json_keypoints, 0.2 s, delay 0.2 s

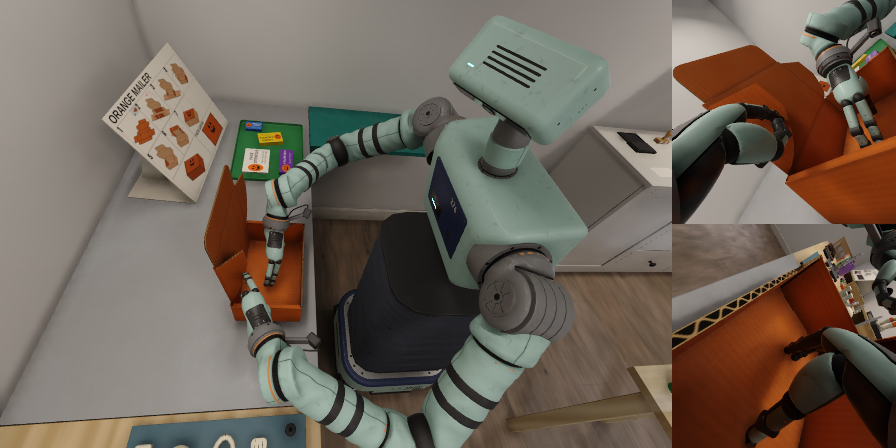R 493 -5 771, 18 2 -98, 3 100 3, 81, tips 10 -11 103, 17 89 104, 3 91 105. L 528 134 866, 28 -50 -82, -40 71 -58, 0, tips 27 -66 79, 24 -93 101, 5 -33 53. Base. Camera 454 410 1486, -16 -61 -78, -99 7 14
{"right": {"points": [471.5, -7.3, 889.5, 491.3, -55.0, 770.1, 494.0, 45.5, 772.8], "thumb": [9.7, -10.7, 102.9], "index": [17.3, 88.9, 104.3], "middle": [2.8, 90.6, 104.9]}, "left": {"points": [493.9, 194.2, 963.7, 523.9, 140.8, 860.1, 531.9, 126.6, 871.6], "thumb": [27.2, -65.8, 79.4], "index": [23.7, -93.3, 101.5], "middle": [4.6, -33.4, 53.3]}, "base": [0.0, 0.0, 0.000]}

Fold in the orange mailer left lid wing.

{"right": {"points": [472.6, -7.0, 884.9, 491.8, -55.8, 765.9, 494.6, 44.7, 767.6], "thumb": [12.6, -9.8, 102.9], "index": [17.4, 88.6, 104.7], "middle": [3.8, 89.0, 105.5]}, "left": {"points": [505.4, 243.3, 964.8, 518.2, 185.6, 859.8, 522.2, 169.6, 871.1], "thumb": [27.9, -65.4, 80.0], "index": [22.3, -93.9, 102.1], "middle": [4.6, -33.5, 53.3]}}
